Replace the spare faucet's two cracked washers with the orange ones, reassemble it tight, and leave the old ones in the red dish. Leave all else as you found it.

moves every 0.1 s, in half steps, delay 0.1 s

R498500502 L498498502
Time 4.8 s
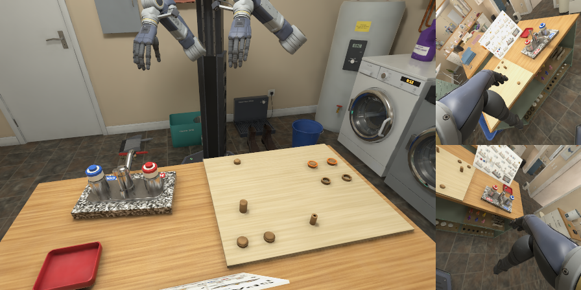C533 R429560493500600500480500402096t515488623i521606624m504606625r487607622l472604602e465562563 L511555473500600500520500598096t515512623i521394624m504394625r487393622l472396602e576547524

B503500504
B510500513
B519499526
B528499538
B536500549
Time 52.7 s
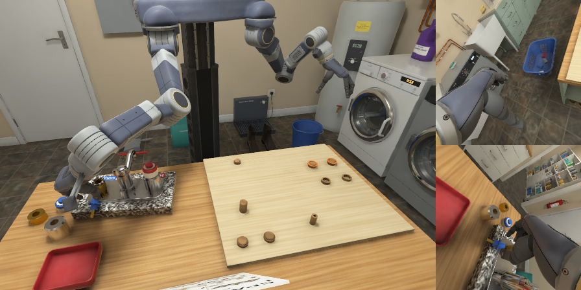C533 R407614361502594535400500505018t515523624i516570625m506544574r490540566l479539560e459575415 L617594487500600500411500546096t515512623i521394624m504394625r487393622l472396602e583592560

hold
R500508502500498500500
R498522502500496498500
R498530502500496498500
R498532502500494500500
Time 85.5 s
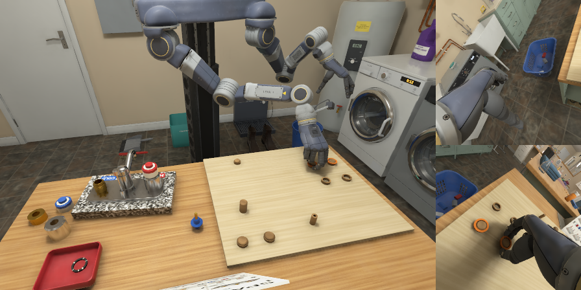C533 R578629413500600500525500403030t515523625i523568625m506568626r490540566l479539559e503588479 L617594487500600500411500546096t515512623i521394624m504394625r487393622l472396602e583592560

R498494500t500507499i500499500m500497499
R492476500t501512497i500497499m500495498r500500497l500500498
R481454498t501514496i499494498m500493497
R449448493t501513497r500500497l501500497e492510518
R417452486500502500500i499493499m500492498r500500497
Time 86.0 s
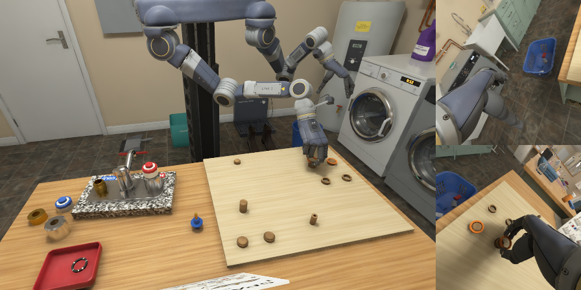C533 R573621412500600500525500403027t515525624i523568625m507567625r490540563l479539557e502589481 L617594487500600500411500546096t515512623i521394624m504394625r487393622l472396602e583592560

R398464482500504500500l501501498
R391474481500504500500r500500497l500500498
R389480480500504502500
R389480480500504502500r500501497l500500498
R389480480500506500500e468526503
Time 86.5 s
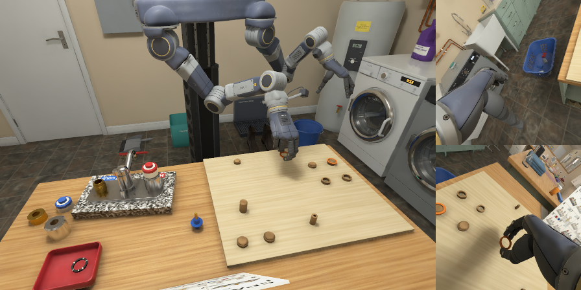C533 R544614407500600500521500402027t515525624i524567625m507567626r490540559l479539554e491600484 L617594487500600500411500547096t515512623i521394624m504394625r487393622l472396602e583592560

R389480480500506500500e471522500
R389480480r500501498l500501498e472520494
R389482480500506502500e475516489
R389482480
R389480480500506500500r499502499l500501499
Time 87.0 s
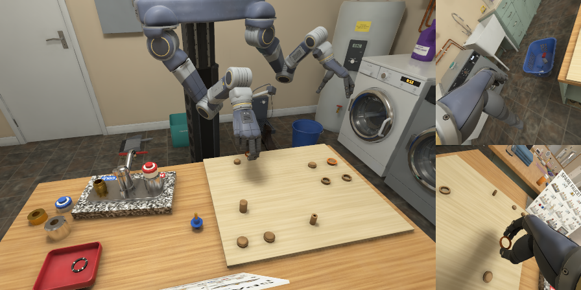C533 R514609401500600500517500401027t515525624i524567625m507567626r490542556l478541551e483605482 L617594487500600500411500546096t515512623i521394624m504394625r487393622l472396602e583592560

R389480480500506500500
R389482482502506500500
R391480481502506500500e502498473
R391480479500506502500e507494468
R391480479500506502500e507492457
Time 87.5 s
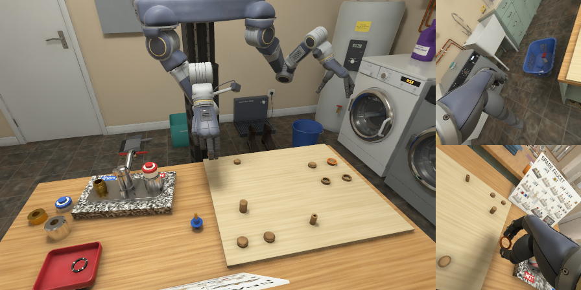C533 R485603396500600500511500401027t515525624i524567625m507567626r490543556l478542551e481606475 L617594487500600500411500546096t515512623i521394624m504394625r487393622l472396602e583592560

R389482480500506500500e507490447
R389480480500506500500e507486439
R389480482500506500500e505482429
R389480482498506500500e499478422
R389482480498506502500
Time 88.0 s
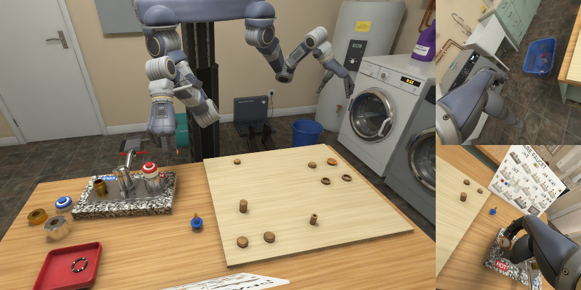C533 R455598390500600500506500400027t515525624i524567625m507567626r490543556l478542551e482601457 L617594487500600500411500546096t515512623i521394624m504394625r487393622l472396602e583592560

R391482479500506502500
R389482482500506500500
R389484482500506500500
R389490480e451466425
R391506479500504500500e446474440
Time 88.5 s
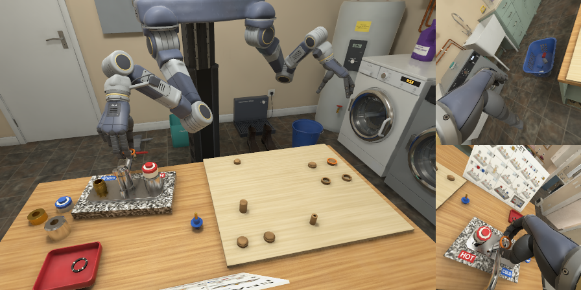C533 R425594384500600500501500400027t515525624i524567625m507567626r490543556l478542551e472593434 L617594487500600500411500546096t515512623i521394624m504394625r487393622l472396602e583592560

R396524482498506500500e446488461
R413554487
R436574490498504500500
R464572496
R487554499
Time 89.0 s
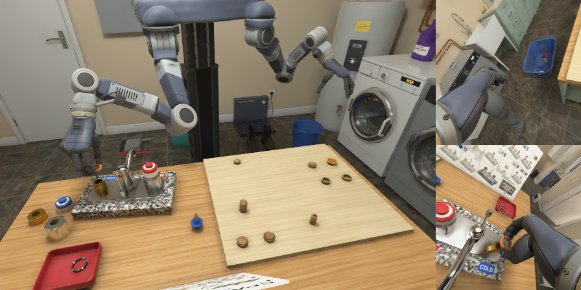C533 R405608381501600500498500400027t515525624i524567625m507567626r490543556l478542551e462595431 L617594487500600500411500547096t515512623i521394624m504394625r487393622l472396602e583592560

R498530500
Rt502513497m499493497
hold
hold
hold
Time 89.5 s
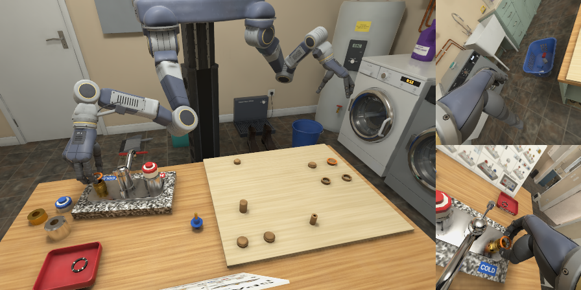C533 R404612380500600500497500400027t517524624i524567625m506566625r490543556l478542551e462597434 L617594487500600500411500546096t515512623i521394624m504394625r487393622l472396602e583592560

hold
R500500502
hold
hold
Rt499514497m500495498
hold
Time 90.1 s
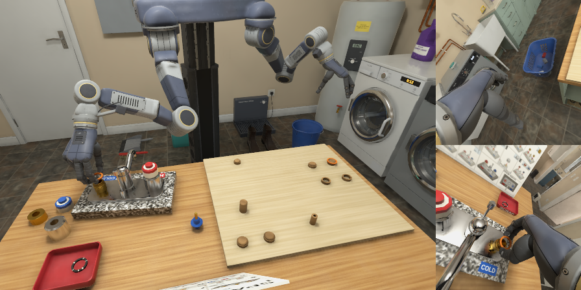C533 R405612380500600500497500400027t517524624i524567625m506566625r490543556l478542551e462597434 L617594487500600500411500546096t515512623i521394624m504394625r487393622l472396602e583592560

hold
R498504500501500496500
R496512501500500490500
R496516501
R498516500
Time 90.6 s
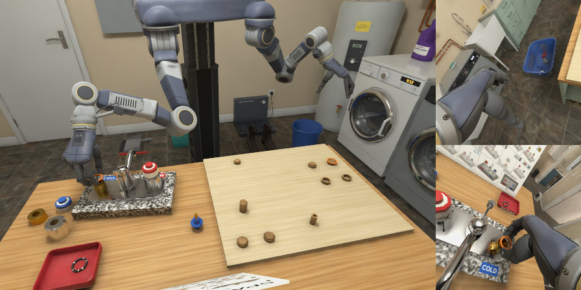C533 R404615380505600500497500400027t516525624i524568626m506567625r490543556l478542551e461597433 L617594487500600500411500546096t515512623i521394624m504394625r487393622l472396602e583592560

R500512500
R498508502
R498506502
hold
R498502500
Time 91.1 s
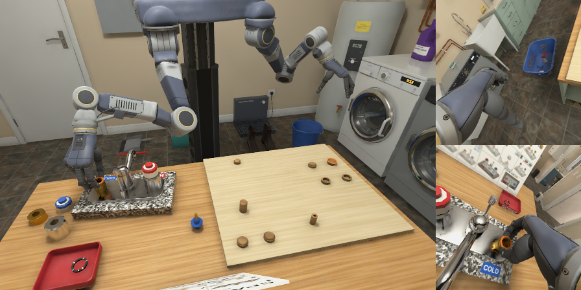C533 R404617380505600500497500400027t516525624i524568626m506567625r490543556l478542551e462598435 L617594487500600500411500546096t515512623i521394624m504394625r487393622l472396602e583592560

hold
hold
Rt500510498i499495499m500495499
Rt500503500i500498500m500498500
Rt500499500i500501500m500501500
Rt500498500i500502500m500502500
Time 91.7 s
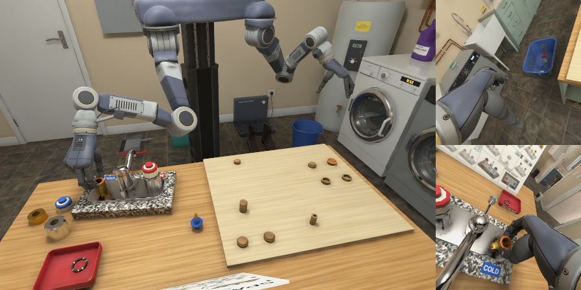C533 R404617380505600500497500400029t516524625i524568626m506567626r490543556l478542551e462598435 L617594487500600500411500546096t515512623i521394624m504394625r487393622l472396602e583592560

Rt500497500i500504500m500504500
Rt500496500i500504500m500504500
Rt500496500i500506500m500506500r500498504l501499504
R500496502m500505500r500499504l500499503
R500478502r500498507l501498506e503486485
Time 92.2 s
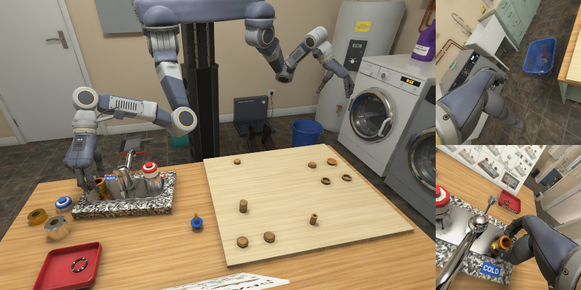C533 R404617380505600500497500400040t515519625i524575626m506574625r490542558l478541553e461598435 L617594487500600500411500546096t515512623i521394624m504394625r487393622l472396602e583592560

R504454499r500500504l500500503
R513428495r500501503l500500503
R527414492r500500502l500500502
R551424482500500502500r500500502
R574446473
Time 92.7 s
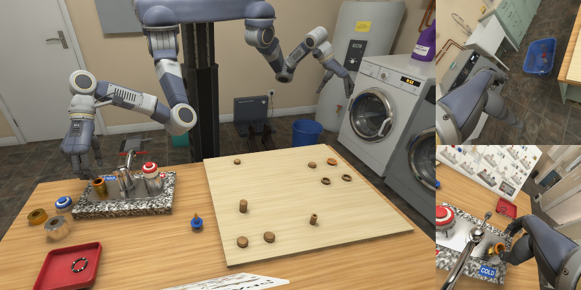C533 R409601379504600499497499400043t515518625i524576626m506576626r490541564l478540558e464591428 L617594487500600500411500546096t515512623i521394624m504394625r487393622l472396602e583592560

R589474468r500499501l501500501
R593496467e556502531
R593512467500500502500r500499501e554508541
R593522467e547514545
R593526467
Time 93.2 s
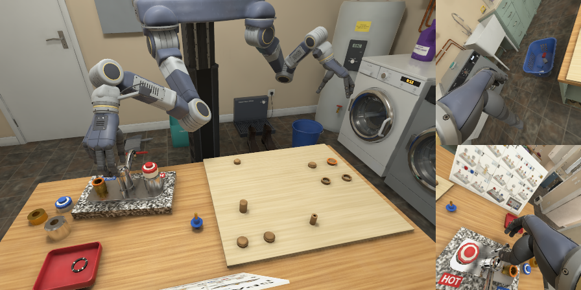C533 R434598369502600500497500400043t515518625i524576626m506576626r490540566l479540559e477592436 L617594487500600500411500546096t515512623i521394624m504394625r487393622l472396602e583592560

R593526467500500502500
R591526467
R591526467
R591528467
R591528467498498502500
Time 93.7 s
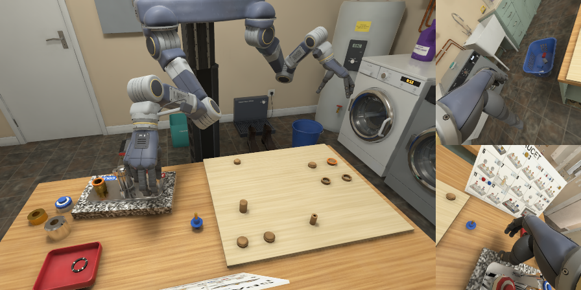C533 R459605360501600501497501400043t515518625i524576626m506576626r490540566l479540559e485594445 L617594487500600500411500546096t515512623i521394624m504394625r487393622l472396602e583592560

R587534468
R578540472e518496515
R553542482
R526536490
R507522496
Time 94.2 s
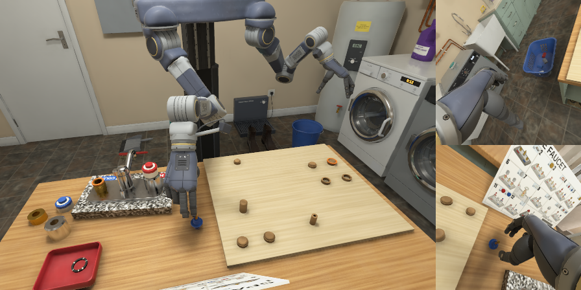C533 R479616353500600500498500400043t516518625i524576626m506576626r490540566l479540559e487594449 L617594487500600500411500546096t515512623i521394624m504394625r487393622l472396602e583592560

hold
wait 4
R496498501
hold
R496498501
hold
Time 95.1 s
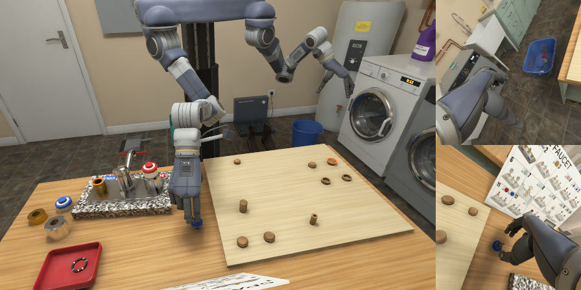C533 R480617352500600500498500400043t516518625i524576626m506576626r490540566l479540559e487595449 L617594487500600500411500546096t515512623i521394624m504394625r487393622l472396602e583592560

hold
R498522500t499505500i500495500m500495500
R498542502i500494500
R498544502t500505500i500494500m500495500
R498536500t500505500i500494500m500495500
R498520500t500505500i500494500m500495500
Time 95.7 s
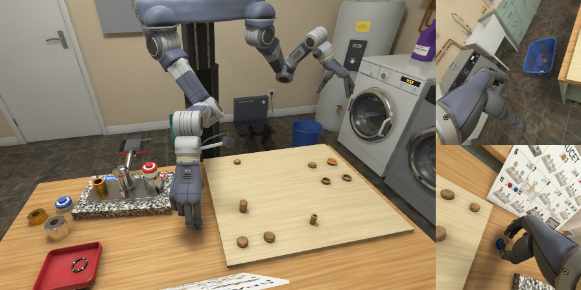C533 R480625352500600500498500400032t515523625i524570626m506570626r490540566l479540559e485598452 L617594487500600500411500546096t515512623i521394624m504394625r487393622l472396602e583592560

Rt500505500i500493500m500495500
Rt500505500i500493500m500495500
Rt500505500i500493500m500495500
Rt500505500i500493500m500494500
Rt500505500i500493500m500494500
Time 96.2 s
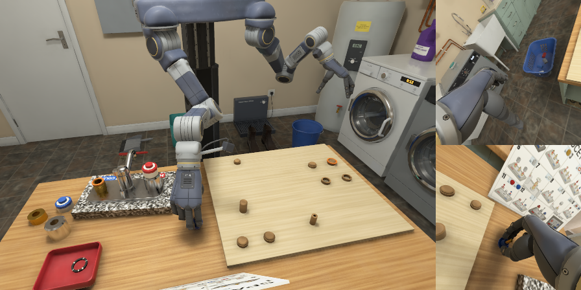C533 R480627352500600500498500400015t515531625i524559626m506562626r490540566l479540559e485598452 L617594487500600500411500546096t515512623i521394624m504394625r487393622l472396602e583592560

Rt500501500i500498499m500494500
Rt500503499i499496498m500499499
Rt501510497i499494498m500497498r500500499
Rt502517495i498492498m500496497r500500497l500500497
Rt502517495i498491497m500494497
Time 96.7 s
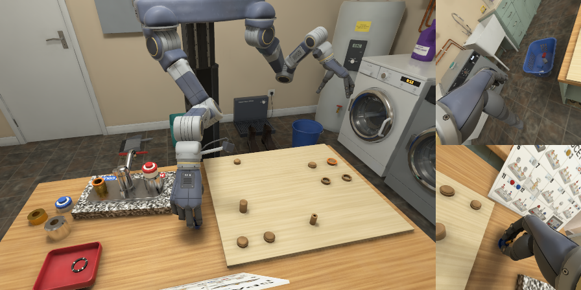C533 R480627352500600500498500400010t515532625i524556626m506558625r490540565l479540559e485598452 L617594487500600500411500546096t515512623i521394624m504394625r487393622l472396602e583592560

R498496500r500500497l501500497
R496476501500502500500r500500497l501501498
R495452503i498491497l501501498
R489426505500500500500r500500497l500500498
R477410509t502513496i498492497m500495498l500500498e520468471
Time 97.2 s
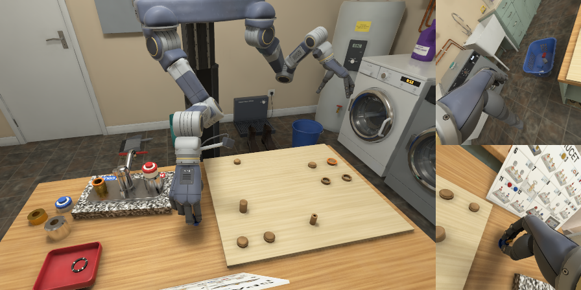C533 R479620353500600500497500400009t514533625i524556626m506558625r490540561l479540555e486595450 L617594487500600500411500546096t515512623i521394624m504394625r487393622l472396602e583592560

R460408515r500501497l500500498e516466470
R445416520l500501498e507470468
R430428526t503514495i498491497m500494497r500501498
R419442530t503516495m500493497r500501499l500501499
R411456532t503518494i497490496l500501499
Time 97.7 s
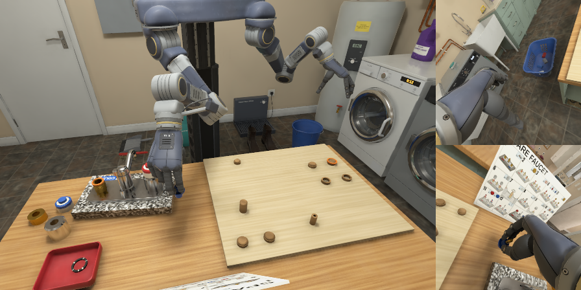C533 R466597358500600500497500400009t515533624i525556626m506558625r490541557l478541552e488589442 L617594487500600500411500546096t515512623i521394624m504394625r487393622l472396602e583592560

R405466535r500501499
R403474536t502515496i497491497r500501499
R403478536t502512497i498492498m499495498r499501499
R402480536i498492497
R402480536e462482457
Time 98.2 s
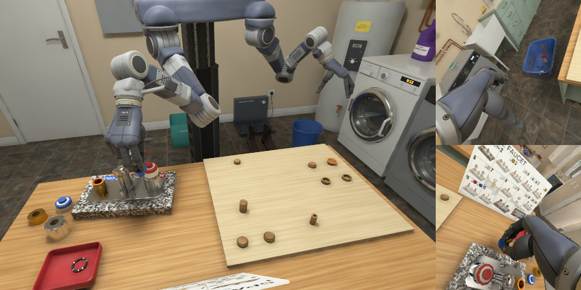C533 R440589367500600500497500400010t515533625i524556627m506558625r490543556l478542551e479586432 L617594487500600500411500546096t515512623i521394624m504394625r487393622l472396602e583592560

R402484538t503513496e457480456
R402492538
R403508536
R409528535
R428554528t502513496i498491497
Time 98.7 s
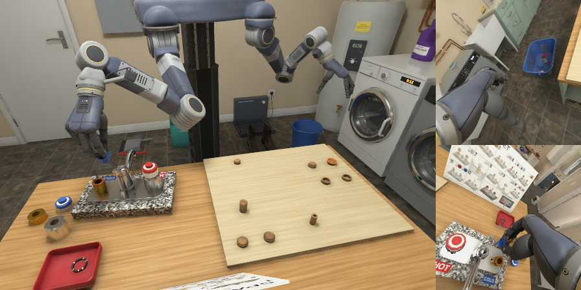C533 R414588377500600500497500400009t515533625i524557626m506558625r489543556l478542551e465584423 L617594487500600500411500547096t515512623i521394624m504394625r487393622l472396602e583592560

R449572520t502515495m500494497
R472566512t502517495i498489497m500493497
R489548507i498489496e507520521
R498524502t502515495i498490496m500494497
Rt502512496i498492497m500495498
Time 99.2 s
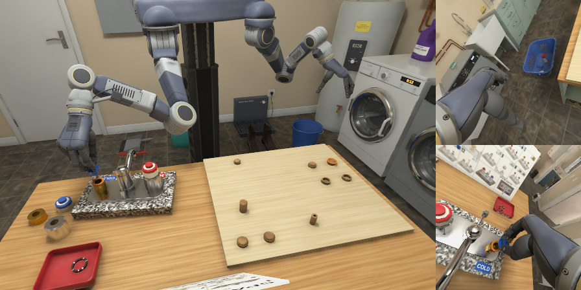C533 R404604381500600500498500400009t515533625i525556626m506558625r489543556l478542551e463591428 L617594487500600500411500546096t515512623i521394624m504394625r487393622l472396602e583592560

hold
Rt503513496
hold
hold
R500500500
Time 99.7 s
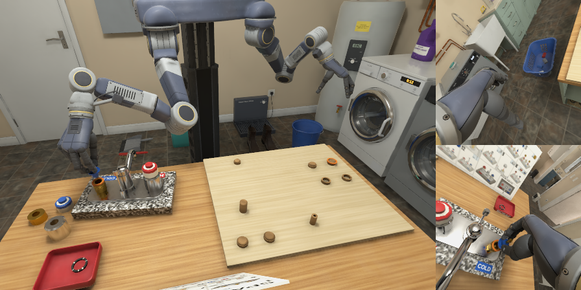C533 R404604381500600500497500400009t515533624i525556626m506558625r489543556l478542551e463591428 L617594487500600500411500546096t515512623i521394624m504394625r487393622l472396602e583592560

hold
R500500502
hold
hold
hold
R498506500499500494500
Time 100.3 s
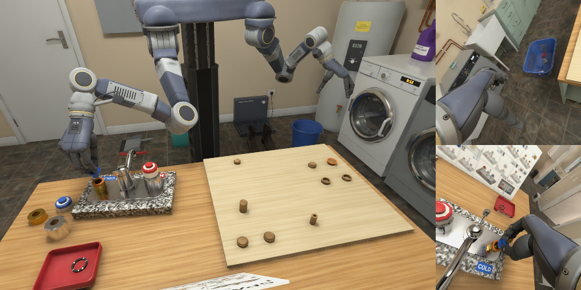C533 R405604381500600500497500400009t515533624i525556626m506558625r489543556l478542551e463591428 L617594487500600500411500546096t515512623i521394624m504394625r487393622l472396602e583592560

R496514501498500490500
R496516501
R498518500
R500516500
R498514502
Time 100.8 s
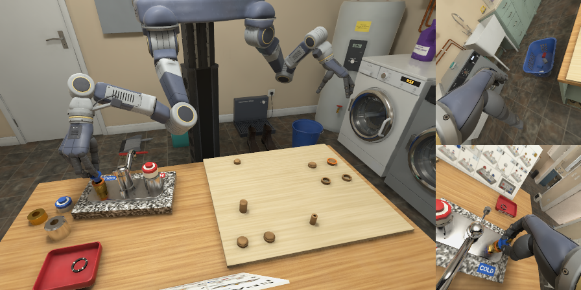C533 R405609380504600499497500400009t515533624i525556626m506558625r489543556l478542551e463592429 L617594487500600500411500546096t515512623i521394624m504394625r487393622l472396602e583592560

R498516502
R498518502
R500518502
R500514502
R498508502
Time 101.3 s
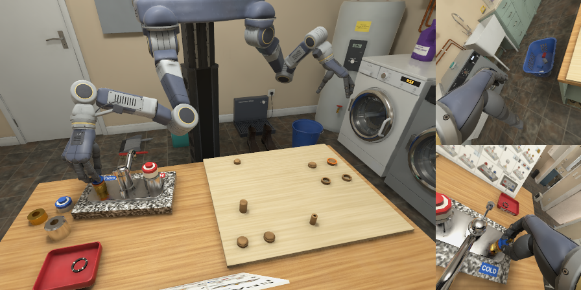C533 R405613380504600500497500400009t515533624i525556626m506558625r489543556l478542551e463594431 L617594487500600500411500546096t515512623i521394624m504394625r487393622l472396602e583592560

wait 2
Rt501506499i499496499m500497499
Rt500499500i500499500m500499500
Rt500499500i500501500m500502500
Rt500498500i500503500m500503500
Rt500497500i500504500m500504500
R498496500500498498500t500493500i500512500m500508500r500499502l500499501
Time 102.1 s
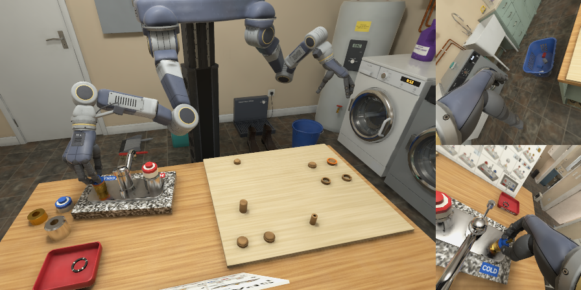C533 R405614380504600500497500400015t515530625i525559627m506561625r489543556l478542551e463594432 L617594487500600500411500546096t515512623i521394624m504394625r487393622l472396602e583592560

R498480500t500486500i499515499m500517500r501497503l501498505
R498462500t500482500i499520499m500520500r500498506l500499503
R491454498t500488499m500514500r500499504l501499505
R482462492m500506500l501499504
R459488480500500502500r500500502e473476471
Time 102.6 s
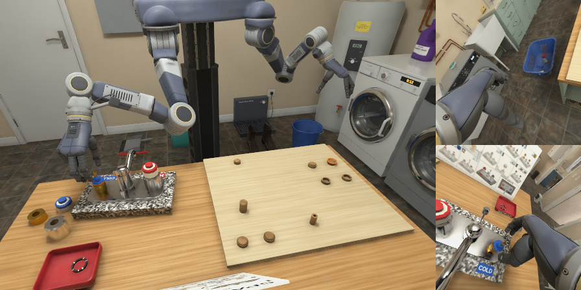C533 R403605379505600499498499400055t515512624i524582626m506583625r490540562l479540557e460590426 L617594487500600500411500546096t515512623i521394624m504394625r487393622l472396602e583592560

R436514469r500500502l500499502e461480474
R424530464500500502500r500500502e450486478
R422538462499500504500r500500502l500500501e447488483
R419542461499502504500r500500502
R419542461499502504500
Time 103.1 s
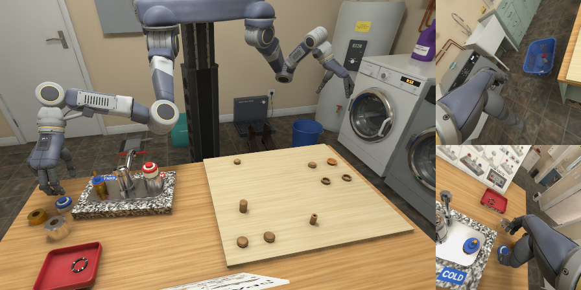C533 R383613369503600500498500400056t515511624i524582626m506583625r490540565l478539559e446585420 L617594487500600500411500547096t515512623i521394624m504394625r487393622l472396602e583592560

R422538462499500504500
R427536465499500504500
R442528472
R461520482
R482510492
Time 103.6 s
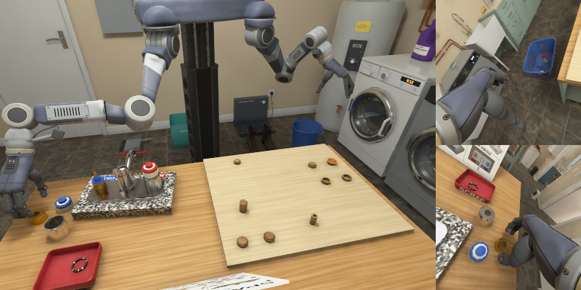C533 R366622361501600501498501400056t515511624i524582626m506583625r490540566l478539559e431581419 L617594487500600500411500546096t515512623i521394624m504394625r487393622l472396602e583592560

R496502499
hold
hold
R500520502t500505501i500496500m500496500
R498540502i500495500m500495500
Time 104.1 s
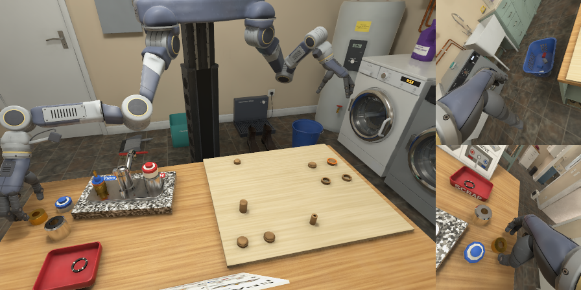C533 R366624360500600500498500400054t515512624i524581626m506582625r490540566l478539559e430581419 L617594487500600500411500546096t515512623i521394624m504394625r487393622l472396602e583592560

R498544502t500505500i500495500m500495500e501510506
R498532502t500504500i500495500m500495500e503506503
R500518502t500504500i500494500m500495500e503504503
R500504502t500504500i500494500m500495500
Rt500504500i500494500m500495500
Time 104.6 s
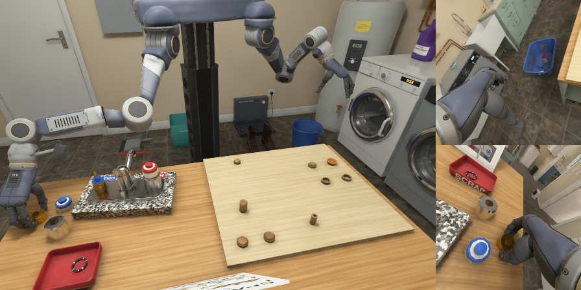C533 R365631360500600500498500400039t515519625i524573626m506573625r490540566l478539559e430583420 L617594487500600500411500546096t515512623i521394624m504394625r487393622l472396602e583592560

Rt500501500i500499500m500495500
Rt500503499i499498499m500499499
R500494502500498500500t501510498i499495498m500497498r500501499l501500499
R503474503t501516497i499492499m500494498r500500497l501500497
R508448507498496500500t501517497i499492499m500493498r500500497
R531428518498488500500i499491498m500493498r500500497l501500497
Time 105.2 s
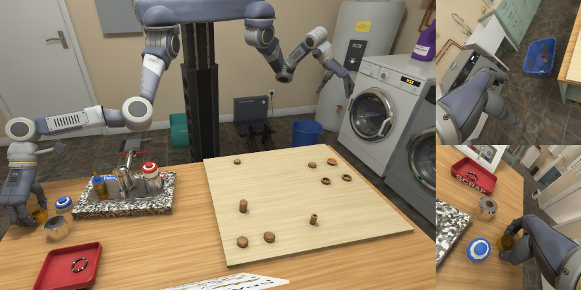C533 R366628361500600500499500400035t515521624i524571626m506571625r490540563l479539557e431582420 L617594487500600500411500546096t515512623i521394624m504394625r487393622l472396602e583592560

R554418529500482500500m500492498r500500497
R572424537502478500500l501501498
R581432543502474500500r500500497l500500498e546502496
R586440546500472500500e549502499
R588446546500472498500r500501497l500500498e546506502
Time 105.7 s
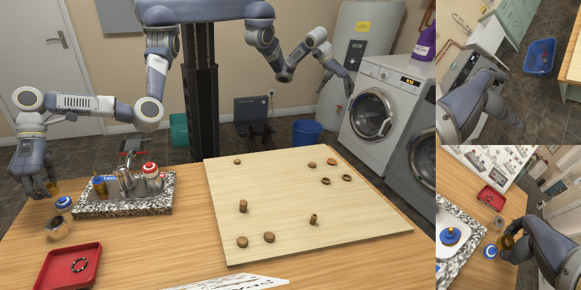C533 R383608369499600499518500402035t515521624i524570625m507571625r490540559l479540554e443583419 L617594487500600500411500546096t515512623i521394624m504394625r487393622l472396602e583592560

R589456548502476498500e544510506
R584466547502478498500
R563488535502484500500r500501499l500501499
R537510520502492500500
R517512511502496498500
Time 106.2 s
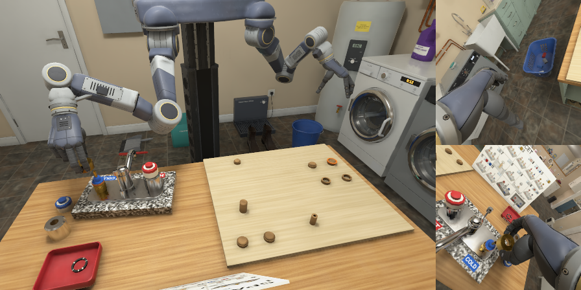C533 R403601380499600499536500407035t515521624i524570625m507571625r490541557l479540552e453587422 L617594487500600500411500546096t515512623i521394624m504394625r487393622l472396602e583592560

Rr499501499l500501499
R498500502
hold
R500500500
R500510500
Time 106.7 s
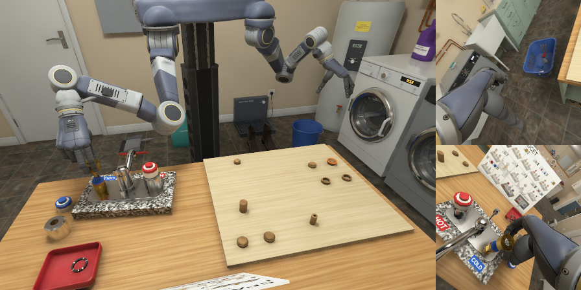C533 R405602380500600500537500407035t515521624i524570625m507571625r490542556l478542551e453588423 L617594487500600500411500546096t515512623i521394624m504394625r487393622l472396602e583592560

R500524502
R498536502
R498540502
R500532502
R500524500
